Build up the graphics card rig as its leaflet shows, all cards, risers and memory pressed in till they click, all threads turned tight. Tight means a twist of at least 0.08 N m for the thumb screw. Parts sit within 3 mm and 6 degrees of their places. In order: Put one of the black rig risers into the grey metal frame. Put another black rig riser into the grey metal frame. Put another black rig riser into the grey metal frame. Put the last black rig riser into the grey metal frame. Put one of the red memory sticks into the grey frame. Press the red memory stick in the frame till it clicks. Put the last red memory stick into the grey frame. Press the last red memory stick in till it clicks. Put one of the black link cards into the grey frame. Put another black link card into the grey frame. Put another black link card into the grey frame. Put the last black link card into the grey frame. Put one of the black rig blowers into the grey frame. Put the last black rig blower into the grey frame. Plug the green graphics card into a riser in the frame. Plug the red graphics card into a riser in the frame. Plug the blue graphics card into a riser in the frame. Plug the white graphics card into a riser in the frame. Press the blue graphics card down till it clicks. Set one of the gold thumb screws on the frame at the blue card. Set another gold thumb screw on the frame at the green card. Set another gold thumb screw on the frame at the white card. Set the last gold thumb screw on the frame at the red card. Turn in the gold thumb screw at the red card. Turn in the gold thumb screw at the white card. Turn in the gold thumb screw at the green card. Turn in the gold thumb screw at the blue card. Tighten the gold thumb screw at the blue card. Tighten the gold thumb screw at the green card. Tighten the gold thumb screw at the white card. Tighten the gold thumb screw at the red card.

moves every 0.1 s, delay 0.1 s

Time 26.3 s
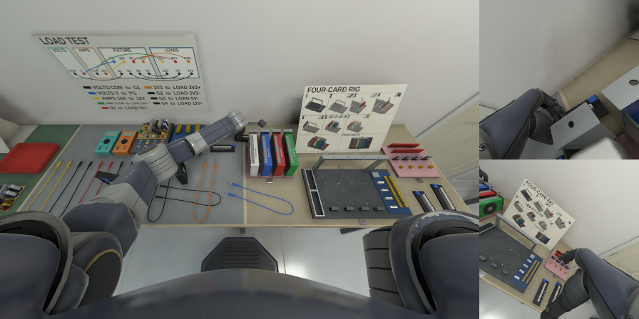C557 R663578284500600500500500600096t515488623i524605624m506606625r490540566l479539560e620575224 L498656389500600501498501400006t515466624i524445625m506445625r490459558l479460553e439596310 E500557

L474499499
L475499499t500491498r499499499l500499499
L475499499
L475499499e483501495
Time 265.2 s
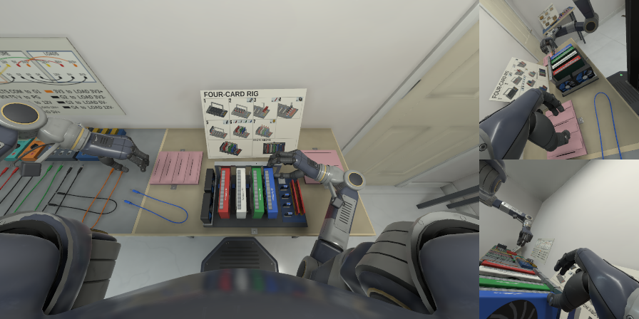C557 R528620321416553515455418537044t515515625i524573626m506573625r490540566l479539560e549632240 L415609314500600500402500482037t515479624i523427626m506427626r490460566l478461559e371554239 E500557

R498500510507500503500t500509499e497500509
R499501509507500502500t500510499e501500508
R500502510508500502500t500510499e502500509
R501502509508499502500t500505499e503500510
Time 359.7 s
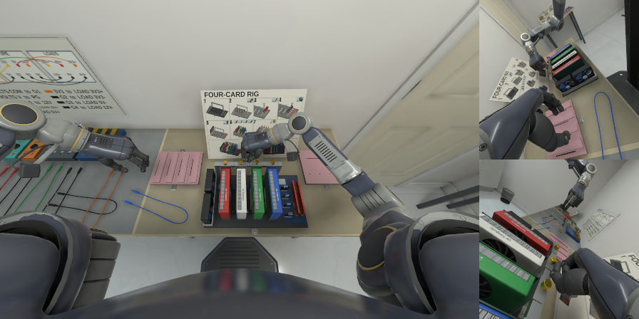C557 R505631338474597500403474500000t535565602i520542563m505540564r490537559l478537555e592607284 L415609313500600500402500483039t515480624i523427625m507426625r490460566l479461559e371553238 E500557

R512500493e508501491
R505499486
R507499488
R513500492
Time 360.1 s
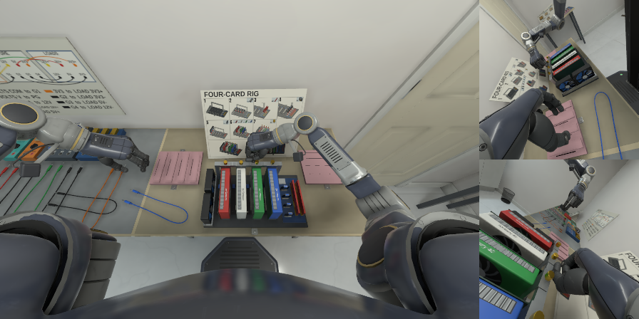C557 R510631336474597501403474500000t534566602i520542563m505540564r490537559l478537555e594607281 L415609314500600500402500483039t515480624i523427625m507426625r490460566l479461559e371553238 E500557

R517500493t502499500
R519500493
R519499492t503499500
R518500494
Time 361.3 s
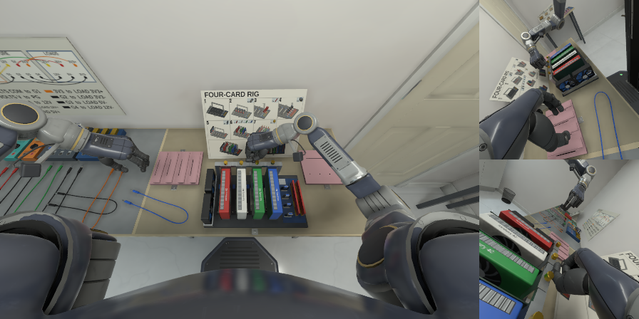C557 R510631336474597501403474500000t534565602i520542563m505540564r490537559l478537555e595607281 L416609314500600500402500483039t515480624i523427625m507426625r490460566l479461559e372553238 E500557

R517500493
R519500493t502499500
R520499493
R518500494t503499500
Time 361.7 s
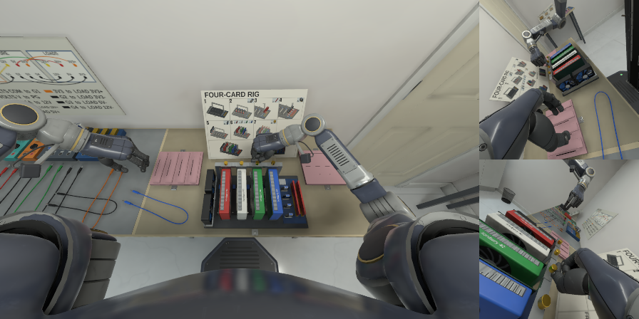C557 R516631335474597501403474501000t532566602i520542563m505540564r490537559l478537555e597608276 L416609313500600500402500483039t515480624i523427625m507426625r490460566l479461559e372553237 E500557

R510500502
R500499510t504499500
R481499508t503499500e494494519
R467500501t500500499e490497518
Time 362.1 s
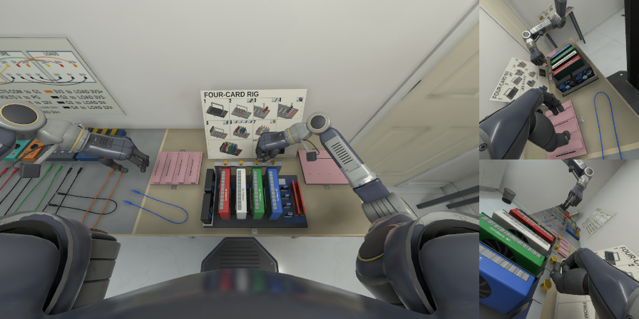C557 R519631338474597500403474500000t535565602i520542563m505540564r490537559l478537555e596607278 L415609313500600500402500483039t515480624i523427625m507426625r490460566l479461559e371553238 E500557

R475500493t499501500e493502506
R492499486e499504494
R507499488
R514500492
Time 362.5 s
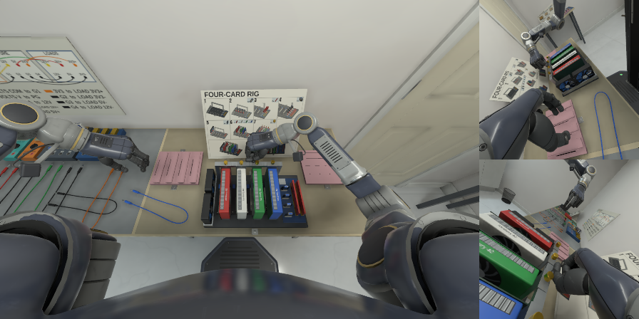C557 R510631336475597501403475500000t534565602i520542563m505540564r490537559l478537555e595607281 L416609314500600500402500483039t515480624i523427625m507426625r490460566l479461559e372553238 E500557

R518500493
R519500493
R519499493t503499500
R518500495
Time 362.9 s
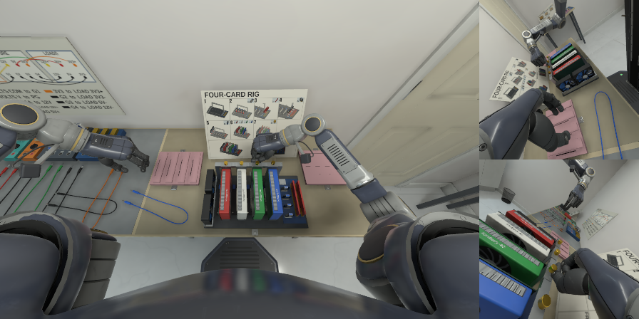C557 R516631335474597501403474501000t532566602i520542563m505540564r490537559l478537555e597608277 L416609313500600500402500483039t515480624i523427625m507426625r490460566l479461559e372553237 E500557

R511500502t504499500
R500499509
R481499508t503500499e493494519
R468500502t500500499e490497518
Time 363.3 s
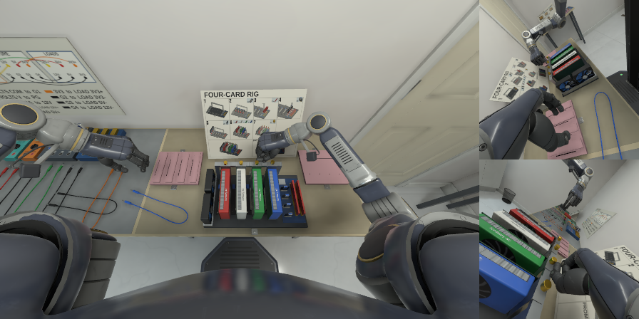C557 R519631338474597500403474500000t535565602i520542563m505540564r490537559l478537555e596607278 L415609313500600500402500483039t515480624i523427625m507426625r490460566l479461559e371553238 E500557

R476500493e494502506
R492499486t498500500e500505494
R506499488e504504490
R514500492t500501500
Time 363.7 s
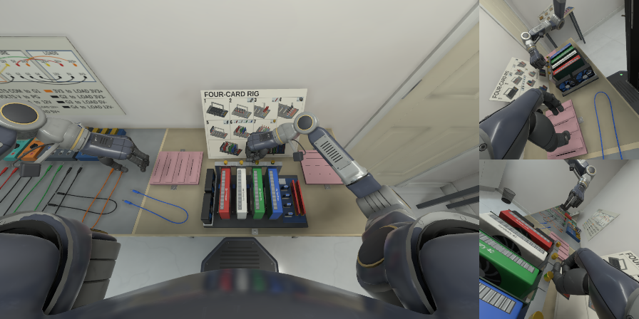C557 R510631336474597501403474500000t534565601i520542563m505540564r490537559l478537555e595607281 L416609314500600500402500483039t515480624i523427625m507426625r490460566l479461559e372553238 E500557

R518500494
R519500493t503499501
R519499493
R518499495t504499500
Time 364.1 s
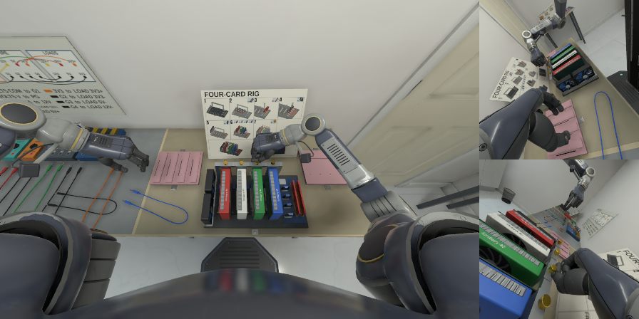C557 R516631335474597501403474501000t532566602i520542563m505540564r490537559l478537555e597607277 L416609313500600500402500483039t515480624i523427625m507426625r490460566l479461559e372553237 E500557

R511500502
R500500509t505499500
R481499508e492494518
R468499502t500501500e489496518
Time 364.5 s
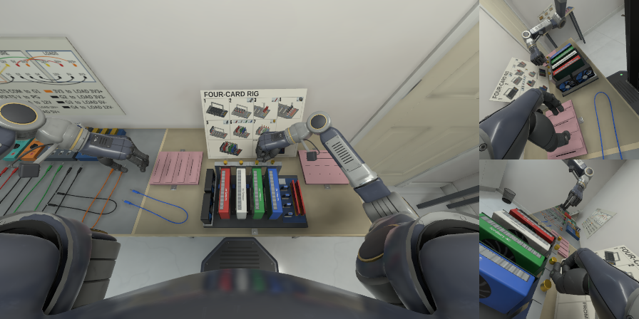C557 R519631338474597500403474500000t535565602i520542563m505540564r490537559l478537555e597607278 L415609313500600500402500483039t515480624i523427625m507426625r490460566l479461559e371553238 E500557

R476500493t498501500e493501506
R492500486e500505494
R506499488
R514500492
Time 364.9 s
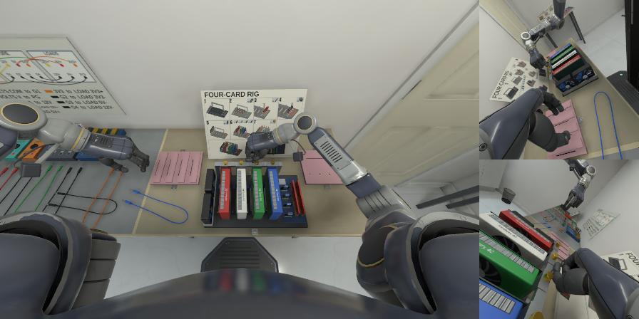C557 R510631336474597501403474500000t534565602i520542563m505540564r490537559l478537555e595607281 L416609314500600500402500483039t515480624i523427625m507426625r490460566l479461559e372553238 E500557

R518500493
R519499493
R520499493t503499500
R518500495
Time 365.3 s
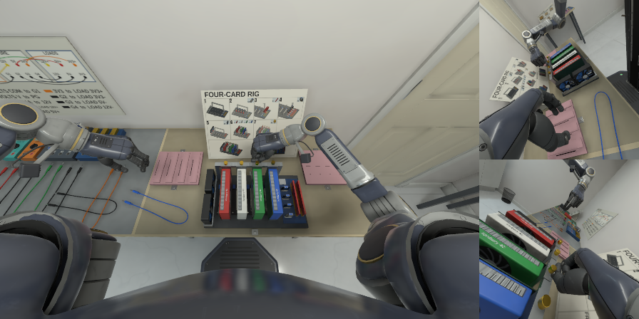C557 R515631335475597500403475501000t532566602i520542563m505540564r490537559l478537555e597607277 L416609313500600500402500483039t515480624i523427625m507426625r490460566l479461559e372553237 E500557

R510500502t504499499
R503499509t505499499
R500499509
Rt500501500
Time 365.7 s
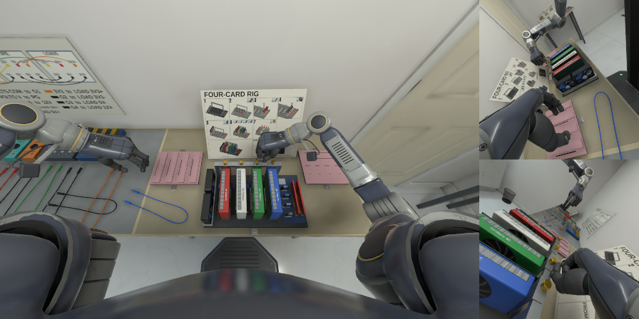C557 R519631338474597500403474500000t535565602i520542563m505540564r490537559l478537555e597607278 L415609313500600500402500483039t515480624i523427625m507426625r490460566l479461559e371553238 E500557

Rt498501500
hold
R498499499
R482500498e496498509
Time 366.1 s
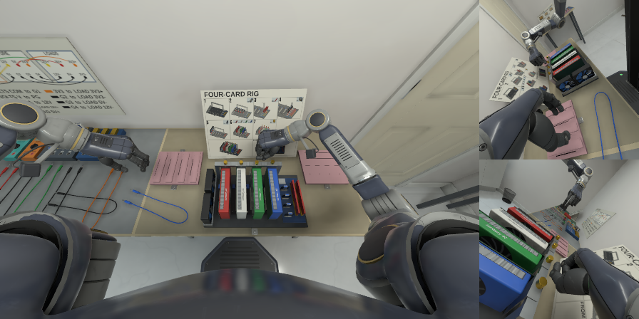C557 R519631339474597500403474500000t535565602i520542563m505540564r490537559l478537555e597606279 L415609314500600500402500483039t515480624i523427625m507426625r490460566l479461559e371553238 E500557

R468500496e491498514
R476500490
R492500485
R506499488
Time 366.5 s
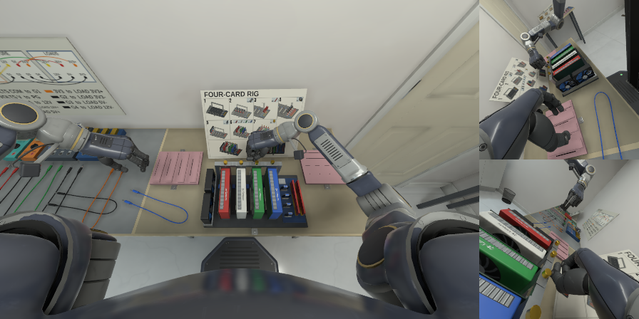C557 R510631337475597500403475500000t535565602i520542563m505540564r490537559l478537555e594606282 L415609314500600500402500483039t515480624i523427625m507426625r490460566l479461559e372553238 E500557

R514500492
R518500493t503499500
R520499493500499500500
R521499492t503499501
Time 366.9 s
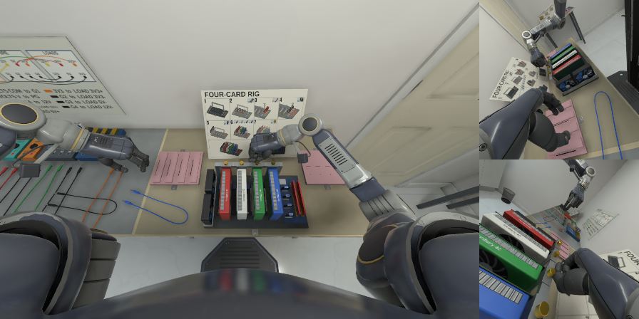C557 R514631335474597500403474501000t532566601i520542563m505540564r490537559l478537555e597607278 L416609313500600500402500483039t515480624i523427625m507426625r490460566l479461559e372553237 E500557

R519500494
R511500502
R505500509t504498501e500493511
R510499508t503499500e502494506
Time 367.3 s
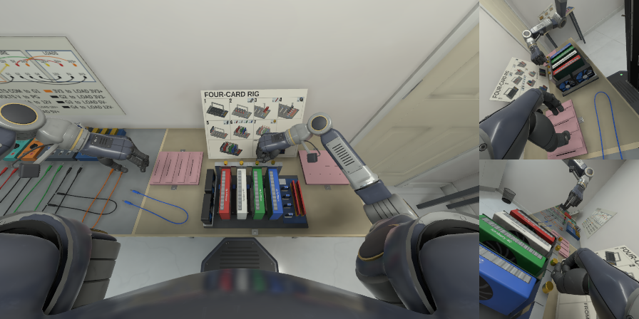C557 R520631336475597500403475501000t533565602i520542563m505540564r490537559l478537555e598607276 L416609313500600500402500483039t515480624i523427625m507426625r490460566l479461559e372553237 E500557

R516500502t501500499e505498496
R512500493t499501499
R505500486
R507499488
